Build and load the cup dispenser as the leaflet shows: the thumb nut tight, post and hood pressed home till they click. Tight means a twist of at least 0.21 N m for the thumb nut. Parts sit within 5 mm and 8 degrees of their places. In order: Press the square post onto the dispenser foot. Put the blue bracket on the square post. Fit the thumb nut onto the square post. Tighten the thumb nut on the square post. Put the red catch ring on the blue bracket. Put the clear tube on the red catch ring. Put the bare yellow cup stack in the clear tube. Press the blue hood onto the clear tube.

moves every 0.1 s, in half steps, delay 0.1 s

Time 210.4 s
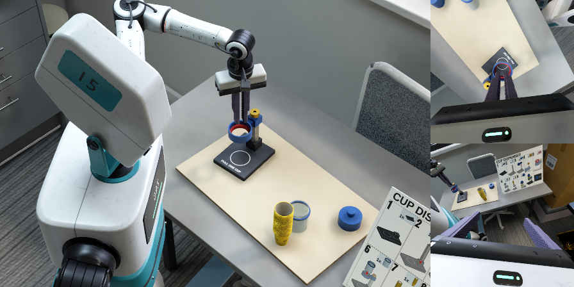C547 R480810417556562554546531417128e411835368 L513853597500600495403499477011e443781626

L557502416476520499540
L561508412474522500540
L559514410474522500540
L559522412474522500540
L557530414474520500540
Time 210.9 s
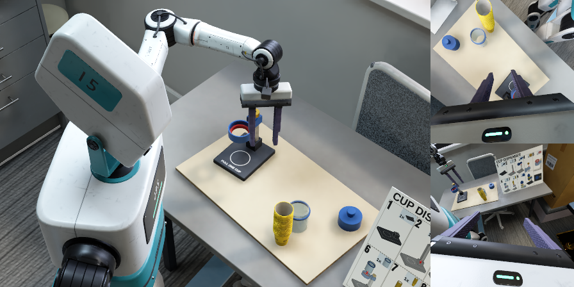C547 R480810417556562554546531417128e411835368 L529856573496596472400495498052e465795625

L553540419474520500540
L551548423474522498520e560542472
L550552425474520498500
L548550429474518498500
L539544442480516499500
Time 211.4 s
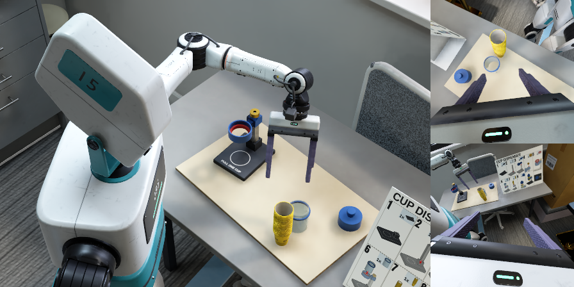C547 R480810416556562554546531417128e411835368 L544869552488586450402498519094e483809616

L527530456486512499500
L515516477
L506504494498500498500
hold
L500500502
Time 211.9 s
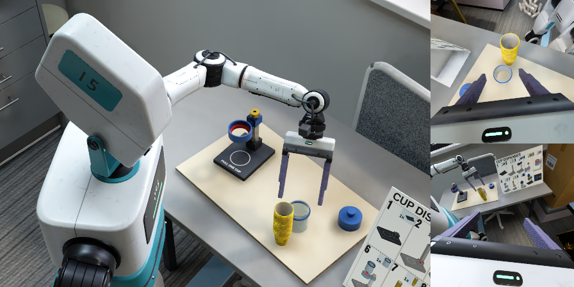C547 R480810417556562554546531417128e411835368 L548873546486582445403500525094e488813612

L498504500
L498516494
L497530486
L497540482
L495540482
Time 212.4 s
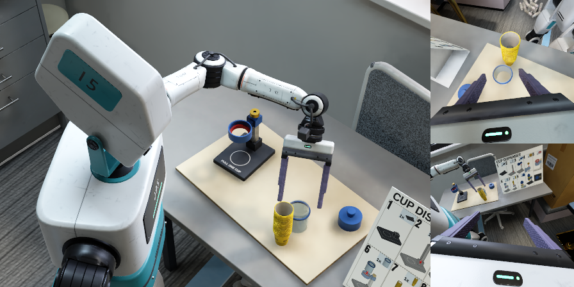C547 R480810417556562554546531417128e411835368 L547878544486582445403500525094e488815611

L495534484
L495530486
L500518492
hold
hold
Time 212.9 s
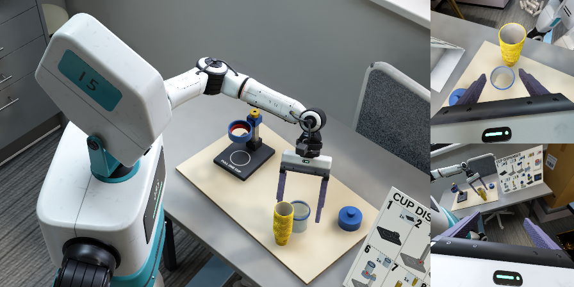C547 R480810417556562554546531417128e411835368 L546885540486582445403500525094e489818609

L500500500500500500460
L500500500500500500460
L500500500500500500460
L500500500500500500460
L500500500500500500460
L500500500500500500490
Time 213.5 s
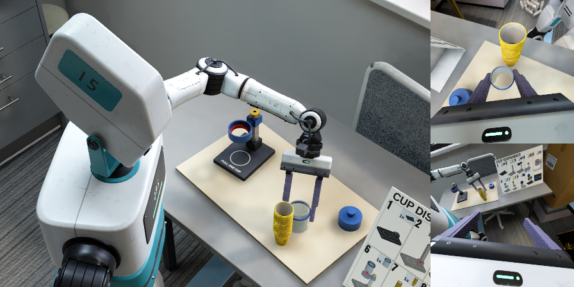C547 R480810417556562554546531417128e411835368 L546885540486582445403500525062e489818609

L498494500500500500490
L498472502500500500490
L496446508500496500500
L486432529500484500500
L473424548500474500500
L465424558498468500500
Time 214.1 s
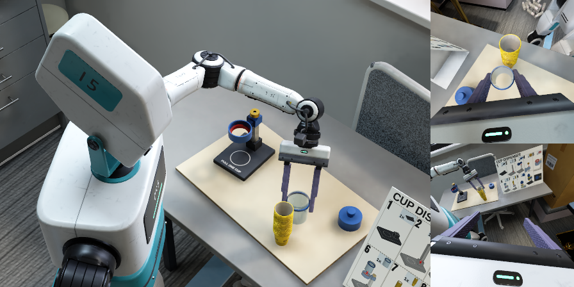C547 R481810417556562554546531417128e411835368 L543871546493583444401500513062e480810617

L464426560498466502500
L464428560498466502500
L464430562500466500500
L462436566500466500500
L460444573498464502500e396424506
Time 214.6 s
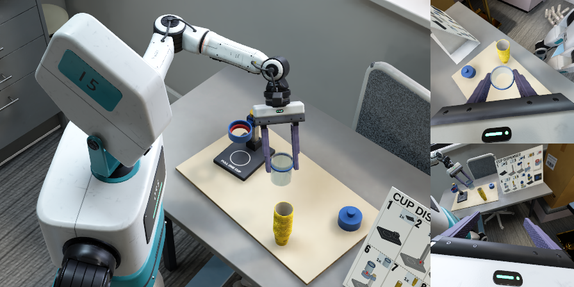C547 R480810417556562554546531417128e411835368 L532851564512582445402501479062e454787627

L457456579498464502500e395428494
L455466581500464500500e397432482
L451480585500464500500e400444474
L449492587500466502500e406462472
L451502587500466502500e418470469
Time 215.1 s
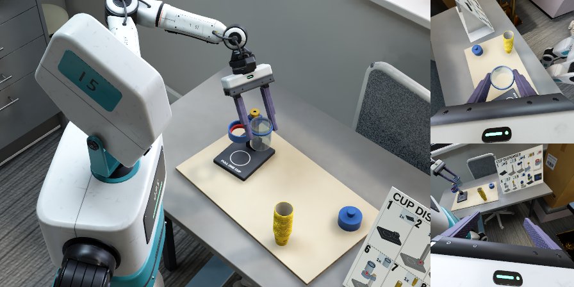C547 R480810416556562554546531417128e411835368 L519843587531582452415500447062e425771621

L455512581500466502500
L468520560500472500500
L480524535502480500500
L491516515502488502500
hold
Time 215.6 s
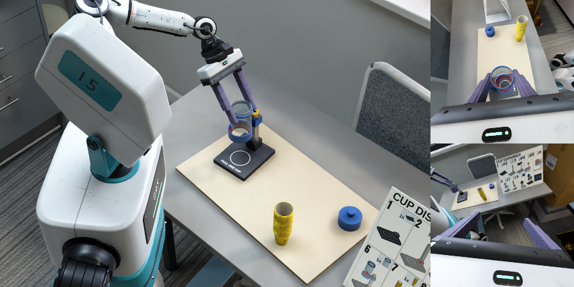C547 R480810417556562554546531417128e411835368 L511848600540582460430500429062e414767616

L500500500
hold
hold
L500504500500500498500
L500508500
L500510500
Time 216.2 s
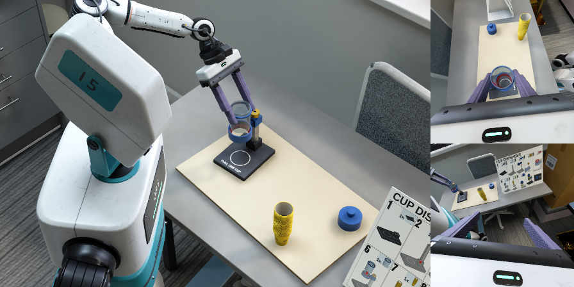C547 R480810417556562554546531417128e411835368 L511848600541582460430500428062e414767616

L500512500
L500512500
L500510500
L500510500
L500512500
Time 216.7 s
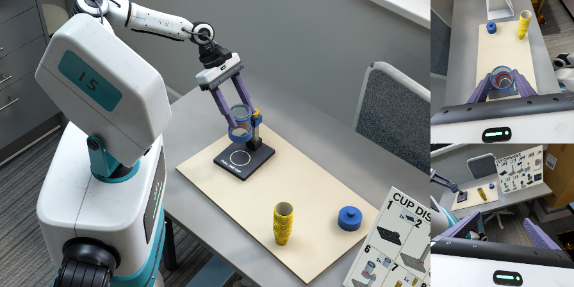C547 R480810417556562554546531417128e411835368 L511851600541582460430500428062e415768616

L500510500
hold
hold
hold
L500502500498500500524
hold
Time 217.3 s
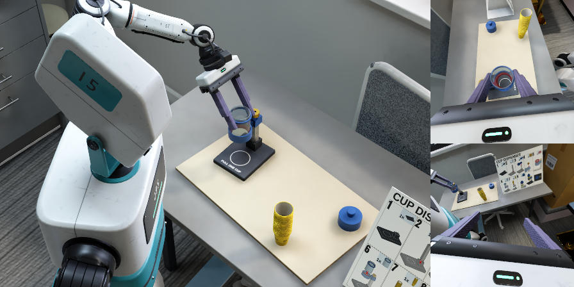C547 R480810416556562554546531417128e411835368 L511853600541582460430500428062e415768617

L500502500500500500500
hold
hold
hold
L498490502
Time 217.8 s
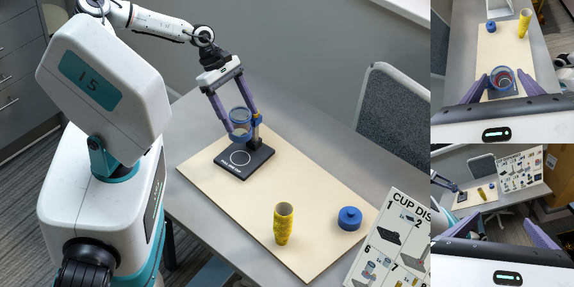C547 R480810417556562554546531417128e411835368 L511853600541582460430500428086e415768617

L490468509
L492450500500502500500
L502442472500510500500
L515448443500514500500
L525466422500518500500
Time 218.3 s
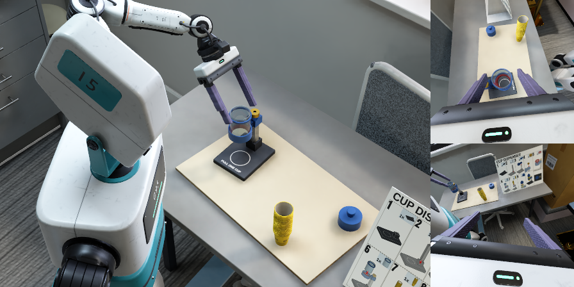C547 R480810417556562554546531417128e411835368 L511840595539582458426500433086e413765615

L531482412500520500500
L535492410500518500500
L533500410500518500500
L533508410500518500500
L533516412498518500500
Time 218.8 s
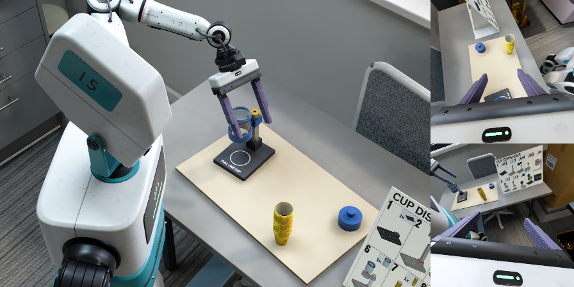C547 R480810416556562554546531417128e411835368 L520839573531583453416500446086e430767621

L533522412498520500500
L531526412500520498500
L531528414500518498500
L531530416500518500500
L531532418500518500500
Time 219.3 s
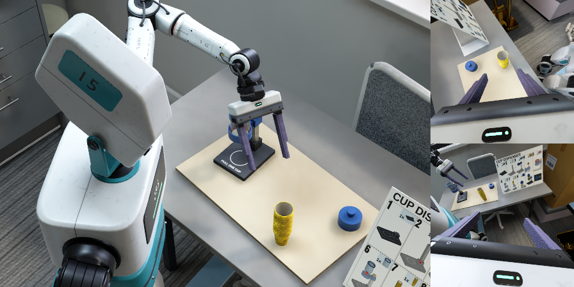C547 R480810416556562554546531417128e411835368 L528845548521583448407500462086e456786626

L528530426500514500500
L520522441500512500500e569582474
L514512461500508498500e543544479
L505506484
hold
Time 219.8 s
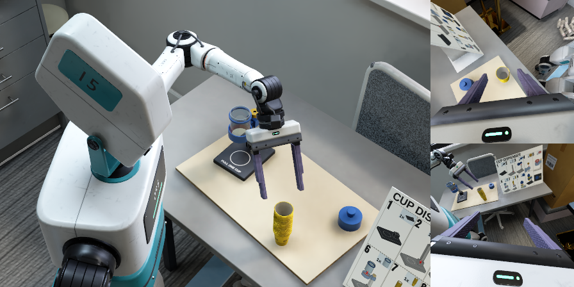C547 R481811416556563554546531417128e411835368 L535852533515583446404500473086e472806622

hold
hold
L502516492
L503530486
L505536484
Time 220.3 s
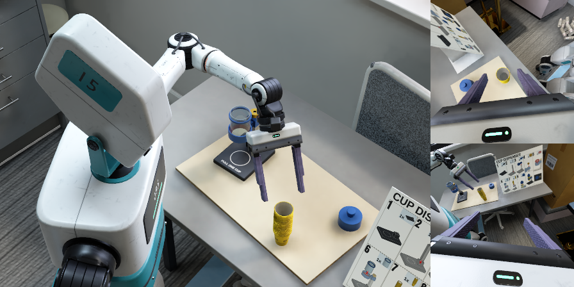C547 R480810417556562554546531417128e411835368 L535855531515583446404500473086e473808621

L505536484
L505534486
L503528488
L502516494
hold
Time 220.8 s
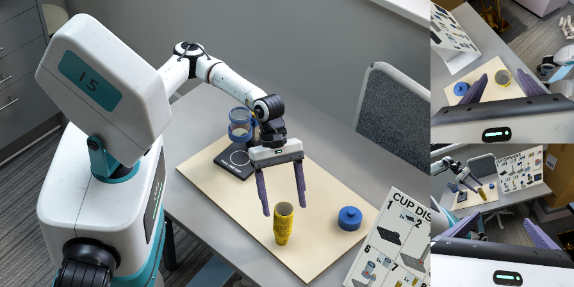C547 R481810417556562554546531417128e411835368 L536863528515583446404500473086e475813619

hold
hold
L500500500500500500461
hold
hold
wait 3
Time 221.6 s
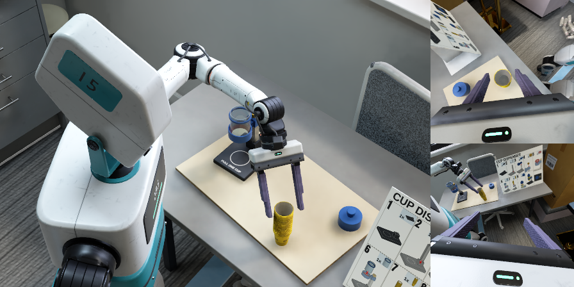C547 R480810417556562554546531417128e411835368 L536863528515583446404500473050e475813619

L500500500500500500495
hold
L500484500
L498456504
L495434518500496500500
L486420539500490500500
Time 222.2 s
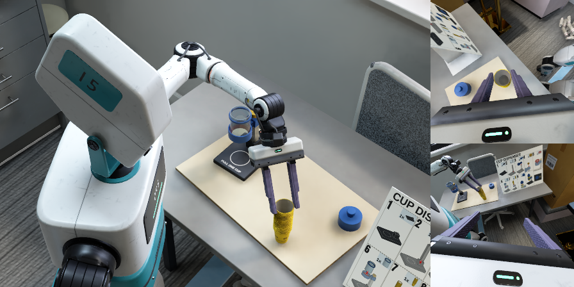C547 R481810416556562554546531417128e411835368 L535854529516583446404500472049e474809620

L481414553500488500500
L480414559500486502500
L480414561500486502500
L480416561500486500500
L480416561500486500500
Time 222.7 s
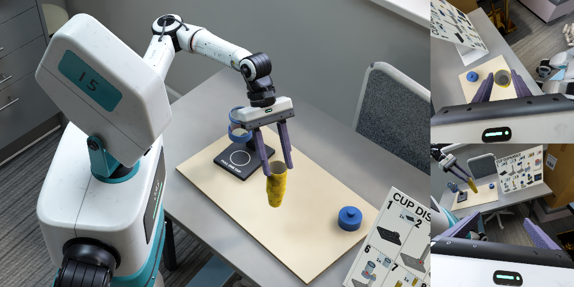C547 R481810417556562554546531417128e411835368 L530831546523583449409500459049e456787626

L480416563498486500500
L480420565500484500500
L478424569500484500500
L475436578500484502500
L471454588500484502500
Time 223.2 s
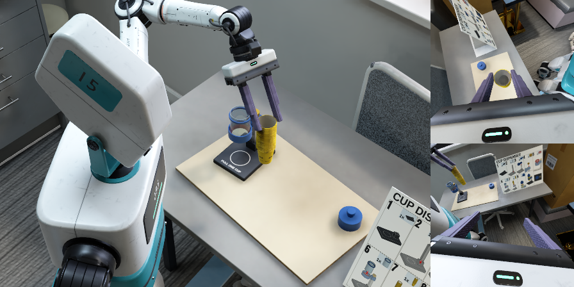C547 R480810416556562554546531417128e411835368 L523809565531583453416500445049e435773624

L468472596500484500500
L466490600502484500500
L466500602502484502500
L466504602502486502500
L471514588502486502500
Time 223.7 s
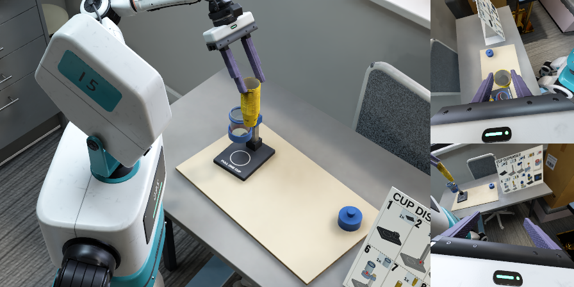C547 R480810416556562554546531417128e411835368 L514805592538582458425500433049e416772618

L480528561502488502500
L490528533502492502500
L497516512
hold
hold
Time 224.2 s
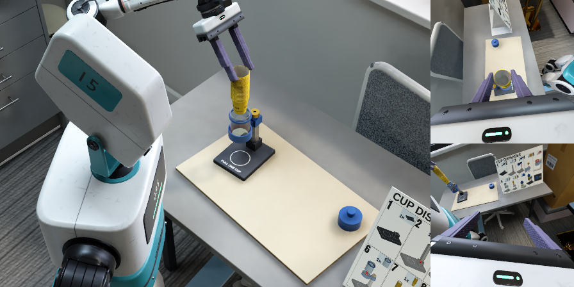C547 R480810417556562554546531417128e411835368 L511810601540583461430500429049e412773617

hold
L502518500
L502536498500500498500
L500546500
L500550500
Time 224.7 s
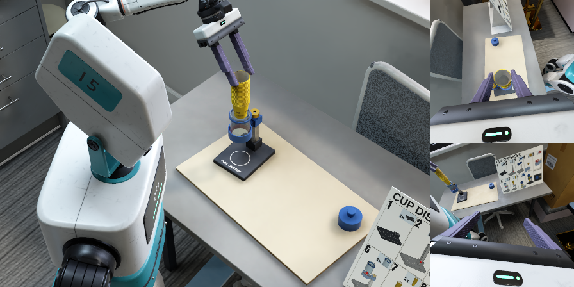C547 R480810417556562554546531417128e411835368 L511818601540583461430500429049e410774616

L500552500
L500554500
L500554500
L500554500
L500552500
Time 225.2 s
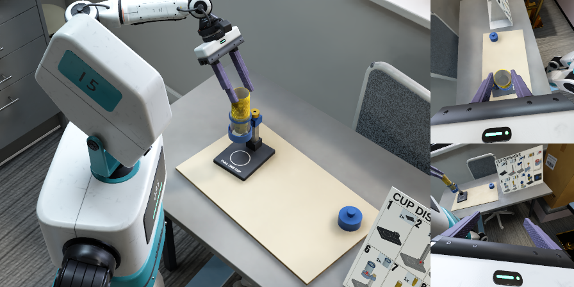C547 R480810417556562554546531417128e411835368 L511832601540583460430500429049e409776616

L498550500
L498542500
L500530500
L500520500
L500514500
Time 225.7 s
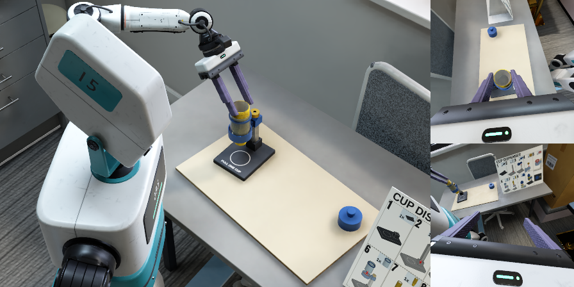C547 R480810417556562554546531417128e411835368 L511842601540583461430500429049e410777617

L500508500
hold
hold
L500502502500500500522
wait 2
L500502500
hold
L500500500
